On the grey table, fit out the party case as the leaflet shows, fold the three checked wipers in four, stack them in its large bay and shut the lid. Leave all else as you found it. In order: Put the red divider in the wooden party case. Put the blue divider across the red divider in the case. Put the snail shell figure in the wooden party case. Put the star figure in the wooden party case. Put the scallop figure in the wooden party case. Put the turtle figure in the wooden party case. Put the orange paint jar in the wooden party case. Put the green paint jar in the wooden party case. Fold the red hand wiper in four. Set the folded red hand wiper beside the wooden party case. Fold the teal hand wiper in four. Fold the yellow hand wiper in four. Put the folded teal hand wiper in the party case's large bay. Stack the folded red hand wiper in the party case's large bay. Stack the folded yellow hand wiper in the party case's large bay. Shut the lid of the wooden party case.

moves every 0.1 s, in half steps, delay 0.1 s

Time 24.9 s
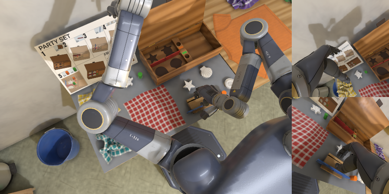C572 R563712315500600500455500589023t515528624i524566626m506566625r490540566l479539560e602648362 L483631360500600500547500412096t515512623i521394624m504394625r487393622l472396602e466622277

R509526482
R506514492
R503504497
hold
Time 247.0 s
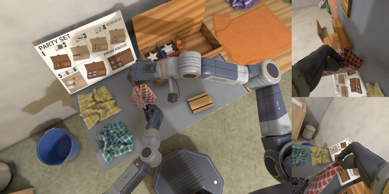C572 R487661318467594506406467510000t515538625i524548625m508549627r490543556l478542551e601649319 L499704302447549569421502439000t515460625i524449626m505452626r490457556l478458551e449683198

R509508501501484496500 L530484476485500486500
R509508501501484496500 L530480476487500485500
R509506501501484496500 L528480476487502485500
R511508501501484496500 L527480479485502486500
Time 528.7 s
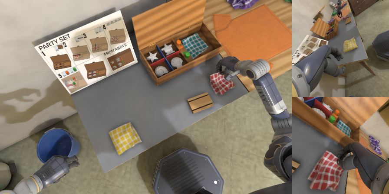C572 R597719358501600498460502592000t516543622i523558624m506558625r490543556l478542551e653704284 L423692239509599510431513429029t514475624i524431625m507431625r490460566l479461559e450671170

R503476491503498501500
R504482492
R503486495
hold
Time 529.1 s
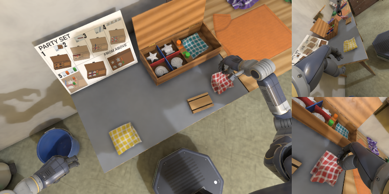C572 R597714356501600500459501591000t516543622i523558624m506558625r490543556l478542551e655702284 L423692239509599510431513429029t514475624i524431625m507431625r490460566l479461559e450671170

hold
hold
hold
R501498497
R501490497503498501500
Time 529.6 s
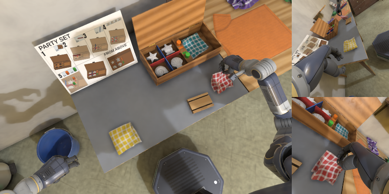C572 R597713356501600499459501591000t516543622i523558624m506558625r490543556l478542551e655702284 L423692239509599510431513428029t514475624i524431625m507431625r490460566l479461559e450671170

R502478499
R502466499
R501460497
R501456497
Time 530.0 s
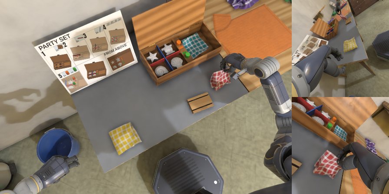C572 R597708356500600500459500591000t516543622i523558624m506558625r490543556l478542551e655700286 L423692239509599510431513428029t514475624i524431625m507431625r490460566l479461559e450671170

R500454500503498501500
R497454503e505470522
R496456506e502466527
R495458510500498500500e498468528
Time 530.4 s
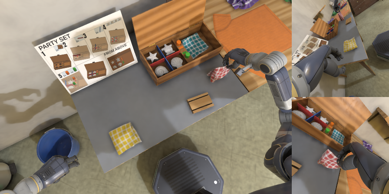C572 R597697357500600502458498591000t516543622i523558624m506557625r490543556l478542551e656692292 L423692239509599510431513429029t514475624i524431625m507431625r490460566l479461559e450671170

R492460515501496502500e496470527
R493460517
R491462518502498499500
R491460518502498499500
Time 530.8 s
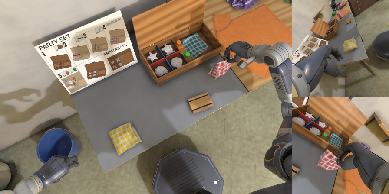C572 R595689360499600502456498590000t516543622i523558624m506558625r490543556l478542551e655687296 L423692239509599510431513428029t514475624i524431625m507431625r490460566l479461559e450671170

R489460518
R491464518503498501500
R494470514
R497478509
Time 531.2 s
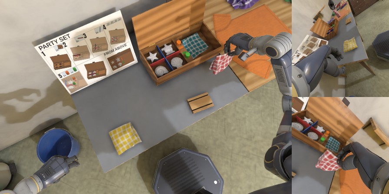C572 R592682364499600503455497589000t516543622i523558624m506557625r490543556l478542551e653681302 L423692239509599510431513428029t514475624i524431625m507431625r490460566l479461559e450671169

R497484505
R499492503
hold
hold
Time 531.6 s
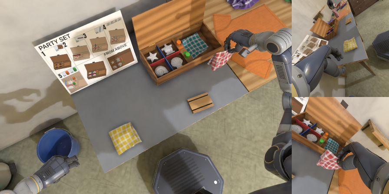C572 R592679366499600503455497589000t516543622i523558624m506557625r490543556l478542551e652678304 L423692239509599510431513429029t514475624i524431625m507431625r490460566l479461559e450671169

hold
hold
hold
hold
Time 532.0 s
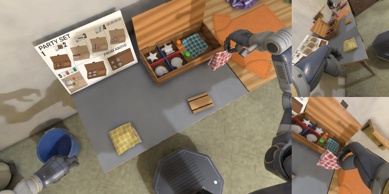C572 R592679366499600503455496589000t516543622i523558624m506557625r490543556l478542551e652678304 L423692239509599510431513429029t514475624i524431625m507431625r490460566l479461559e450671169

hold
hold
hold
hold
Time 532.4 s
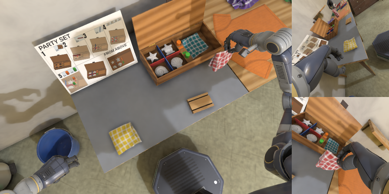C572 R592679366499600503455496589000t516543622i523558624m506557625r490543556l478542551e652678304 L423692239509599510431513428029t514475624i524431625m507431625r490460566l479461559e450671169

hold
hold
hold
hold
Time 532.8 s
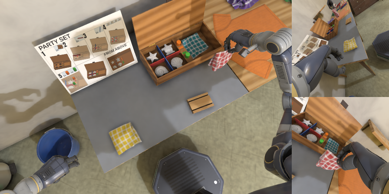C572 R592679366499600503455496589000t516543622i523558624m506557625r490543556l478542551e652678304 L423692239509599510431513429029t514475624i524431625m507431625r490460566l479461559e450671169

hold
hold
hold
hold
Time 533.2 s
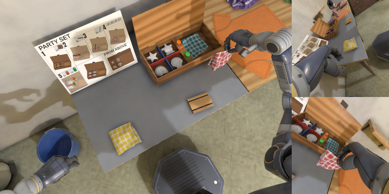C572 R592679366499600503455496589000t516543622i523558624m506557625r490543556l478542551e652678304 L423692239509599510431513429029t514475624i524431625m507431625r490460566l479461559e450671169

hold
hold
R502498499
R497498505500498500500
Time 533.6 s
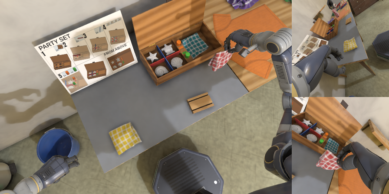C572 R592679366499600503455496589000t516543622i523558624m506557625r490543556l478542551e652678304 L423692239509599510431513429029t514475624i524431625m507431625r490460566l479461559e450671169

R494498513
R488498523
R484498530
R483498533498498501500
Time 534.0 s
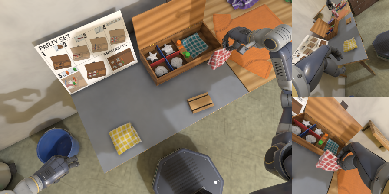C572 R590679369499600503454497589000t516543622i523558624m506557625r490543556l478542551e650677305 L423692239509599510431513428029t514475624i524431625m507431625r490460566l479461559e450671169

R483498533e481478519
R483496533
R483496533500500500500
R483498533 L501498497
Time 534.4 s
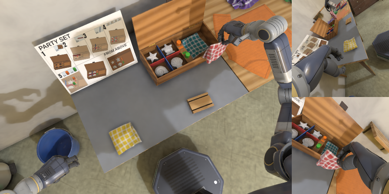C572 R585678377499600502453498588000t516543622i523558624m506557625r490543556l478542551e645673309 L423692239509599510431513428029t514475624i524431625m507431625r490460566l479461559e450671169

R483500531499498498500
R483502531
R483502533
R485504532
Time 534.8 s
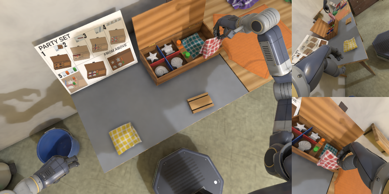C572 R581679384500600501452499588000t516543622i523558624m506557625r490543556l478542551e640670313 L423692239509599510431513429029t514475624i524431625m507431625r490460566l479461559e450671169

R484504530500498500500
R484506530
R486510528t500508497
R491520518497500499500
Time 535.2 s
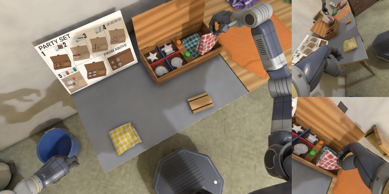C572 R577680391500600500451500587000t516543622i523558624m506557625r490543556l478542551e634667315 L423692239509599510431513428029t514475624i524431625m507431625r490460566l479461559e450671169

R497528509
R499534504497500499500
R500538500497500499500e501510497
R500538500495500497500e497506499
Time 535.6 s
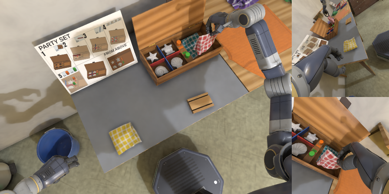C572 R576687394501600498451502587000t516543622i523558624m506558625r490543556l478542551e631668316 L423692239509599510431513429029t514475624i524431625m507431625r490460566l479461559e450671169

R503536501492500496500
R500538500490500495500
R500538500490500495500
R499536503490500495500
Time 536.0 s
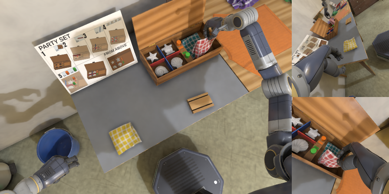C572 R576695394505600492452509587000t516543622i523558624m506558625r490543556l478542551e629670316 L423692239509599510431513428029t514475624i524431625m507431625r490460566l479461559e450671169

R498532507492500494500
R492524515
R488516523503500501500
R486514528505500503500
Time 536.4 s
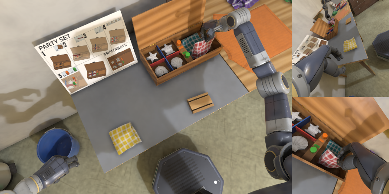C572 R575702396508599487452515586000t516543622i523558624m506558625r490543556l478542551e624669317 L423692239509599510431513428029t514475624i524431625m507431625r490460566l479461559e450671169

R486514528508500504500
R487516525510500505500
R488520523513500506500
R490520520511500507500
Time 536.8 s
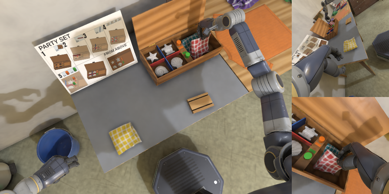C572 R571705403505600493451508587000t516543622i523558624m506558625r490543556l478542551e619669318 L423692239509599510431513428029t514475624i524431625m507431625r490460566l479461559e450671169

R493518517510500505500
R494514513508500504500
R496510508505500503500
hold
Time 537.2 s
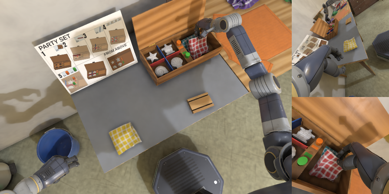C572 R569709407501600499451501587000t516543622i523558624m506558625r490543556l478542551e618672317 L423692239509599510431513429029t514475624i524431625m507431625r490460566l479461559e450671169

R502500499503500501500
hold
hold
hold
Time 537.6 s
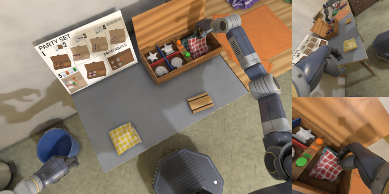C572 R569710407500600500451500587000t516543622i523558624m506558625r490543556l478542551e618673317 L423692239509599510431513429029t514475624i524431625m507431625r490460566l479461559e450671169

R501498497
hold
R500502500503500501500
R497508505506500504500
R497516509511500507500
R495520512513500508500
R494522513515500508500
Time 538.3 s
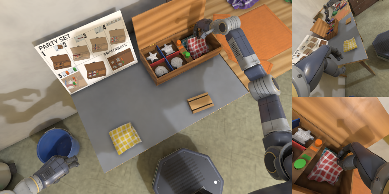C572 R568712409498600505451495587000t516543622i523558624m506558625r490543556l478542551e619676316 L423692239509599510431513429029t514475624i524431625m507431625r490460566l479461559e450671169

R494522513515500508500
R495524512515500508500
R497524509515502508500
R496526508515502508500e509524489
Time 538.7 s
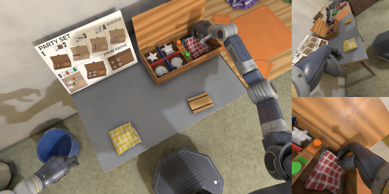C572 R566717412492598515452483586000t516543622i523558624m506558625r490543556l478542551e620682314 L423692239509599510431513429029t514475624i524431625m507431625r490460566l479461559e450671169

R498526507515502508500
R497524505513502508500
R497522505511500507500
R499516503508500506500
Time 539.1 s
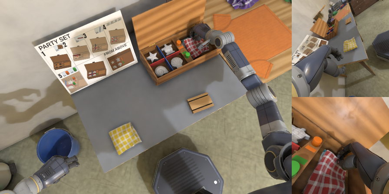C572 R565722414487596526455471584000t516543622i523558624m506558625r490543556l478542551e622687312 L423692239509599510431513429029t514475624i524431625m507431625r490460566l479461559e450671169

R500510500506502504500t500507498i500496499
R502502499t500505498m500496498
R502498499502500499500i500497499
R502494499t500501499i500498499m500498499r500499502l500499501
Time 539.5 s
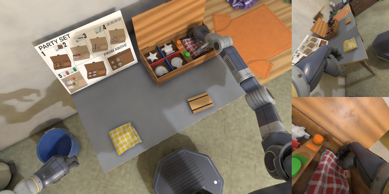C572 R564725415484594530456466583000t516543622i523558625m506557625r490543556l478542551e622690310 L423692239509599510431513429029t514475624i524431625m507431625r490460566l479461559e450671169

R501494497t499494501i500502500m500502500r500499504l501498505
R501494497t499489502i500506501m500506501r500497507
R501494497t499489502r500498507l501499506
R501494497t500490501i500507501m500507501r500499505
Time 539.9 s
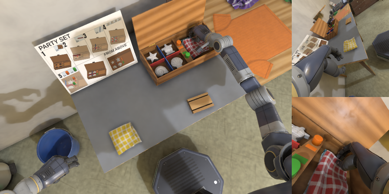C572 R564724415484594530456466583007t515537623i523559625m507559625r490541560l479540555e622690310 L423692239509599510431513429029t514475624i524431625m507431625r490460566l479461559e450671169

Rr500500502l500499502
R503496497r500500502l500500501
Rl500500501
hold
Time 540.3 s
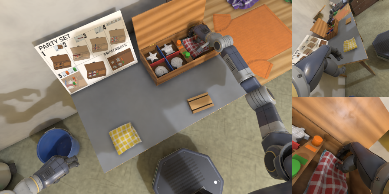C572 R564723415484594530456466583023t515528624i523566626m507566626r490540565l479539559e623690310 L423692239509599510431513429029t514475624i524431625m507431625r490460566l479461559e450671169

R502500499
hold
hold
R501488497t500499500m500501500
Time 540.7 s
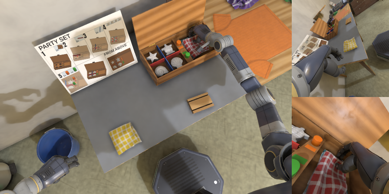C572 R564723415484594530456466583024t515528624i523566626m507566626r490540566l478539559e623690310 L423692239509599510431513429029t514475624i524431625m507431625r490460566l479461559e450671169

R501478496t500498500i500502500m500502500
R504468494
R506460492498500501500t500498500
R506456487495498497500m500501500
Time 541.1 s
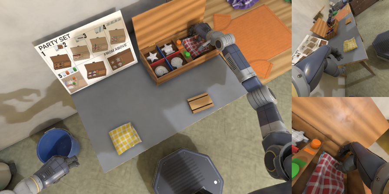C572 R565718414484594530456466583027t515526624i523568626m507568626r490540566l478539559e623689311 L423692239509599510431513429029t514475624i524431625m507431625r490460566l479461559e450671169

R507458481492498496500t500499500i500501500
R507462477492498496500
R509462476492498496500m500501500
R509464474492498496500
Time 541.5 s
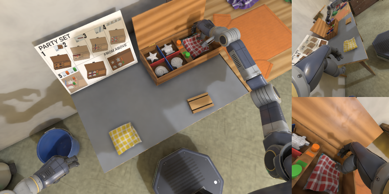C572 R566710410487596525454471584029t515525624i523569626m507569626r490540566l478539559e626686311 L423692239509599510431513429029t514475624i524431625m507431625r490460566l479461559e450671169

R508466472492496496500t500499500
R509468470492496496500
R511470467492496496500t500498500i500501499e518484503
R510472465492494496500t500499500
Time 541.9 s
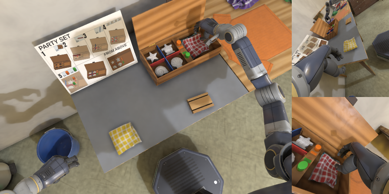C572 R568703404489597520451477584030t515524624i523569626m507570626r490540566l478539559e629684312 L423692239509599510431513429029t514475624i524431625m507431625r490460566l479461559e450671169

R510472465492494496500t500499500i500501500m500501500
R507474468495496497500
R507478475495496497500
R507484481
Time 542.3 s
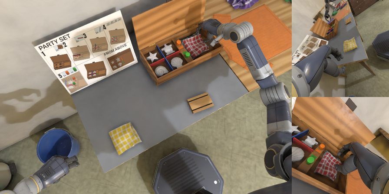C572 R569697397491598515447482583032t515523624i523570625m507570626r490540566l478539559e633681312 L423692239509599510431513429029t514475624i524431625m507431625r490460566l479461559e450671169

R504488486497498499500
R503494491
hold
R502498499
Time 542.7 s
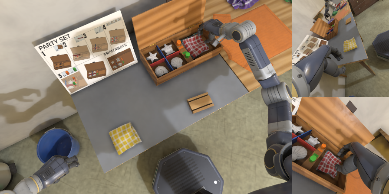C572 R570695395492599514446484583032t515523624i523570625m507571626r490540566l478539559e634681312 L423692239509599510431513429029t514475624i524431625m507431625r490460566l479461559e450671169

hold
R501498496500498500500
R495498483500494500500
R486496469499488498500
R477496453497482499500
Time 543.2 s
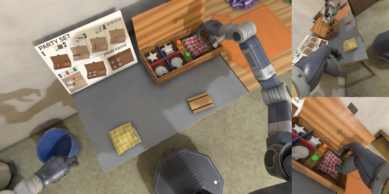C572 R568695392492599513442485580032t515523624i523570625m507571626r490540566l478539559e634681311 L423692239509599510431513429029t514475624i524431625m507431625r490460566l479461559e450671169

R470496438497476499500
R468496433497474499500e508508493
R468494433497474499500
R467496431497474499500
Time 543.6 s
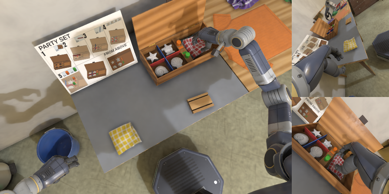C572 R562694380491599510430486570032t515523624i523570625m507571626r490540566l478539559e636683310 L423692239509599510431513429029t514475624i524431625m507431625r490460566l479461559e450671169

R467496431497474499500
R468494433497474499500
R466494433497474499500
R464496432497474499500e492500502
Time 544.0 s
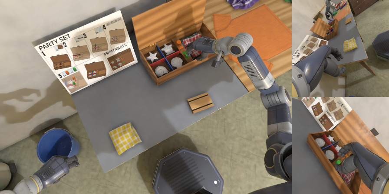C572 R554693365490599507418488555032t515523624i523570625m507571626r490540566l478539559e636685309 L423692239509599510431513429029t514475624i524431625m507431625r490460566l479461559e450671169

R460500433497474497500
R455504437499476498500
R448510437499478498500
R443512439499480498500
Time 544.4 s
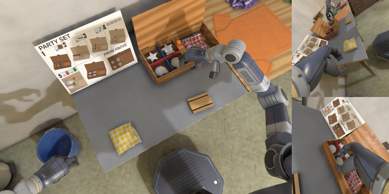C572 R545694351491599505409490539032t515523624i523570625m507571626r490540566l478539559e633686310 L423692239509599510431513429029t514475624i524431625m507431625r490460566l479461559e450671169

R441512439499482498500e467502508
R441514439499480498500e467500508
R443514439497480499500e463500508
R441512439497480499500e463500508
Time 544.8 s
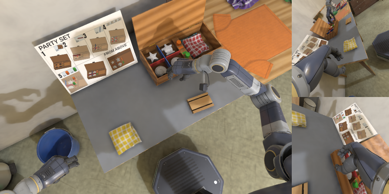C572 R531697337493600503403492525032t515523624i523570625m507571626r490540566l478539559e626687311 L423692239509599510431513429029t514475624i524431625m507431625r490460566l479461559e450671169

R440512437500480500500
R440514437500482500500
R443514439499482498500
R443514440499480498500
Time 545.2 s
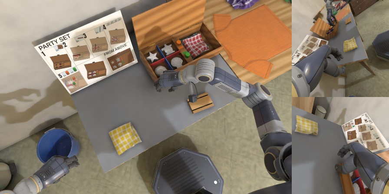C572 R518700324493600501401493511032t515523624i523570625m507571626r490540566l478539559e617687313 L423692239509599510431513429029t514475624i524431625m507431625r490460566l479461559e450671169

R441512439500480500500
R441512439500480500500e446492501
R443514439499480498500e446488501
R443512439499482498500
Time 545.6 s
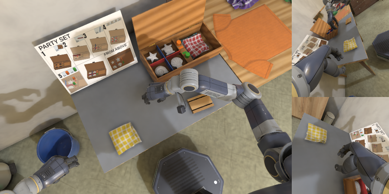C572 R505703311495600500400495496032t515523624i523570625m507571626r490540566l478539559e605686313 L423692239509599510431513429029t514475624i524431625m507431625r490460566l479461559e450671169

R441512439500482500500
R441512439500480500500
R443514439500480500500
R443516439499482498500
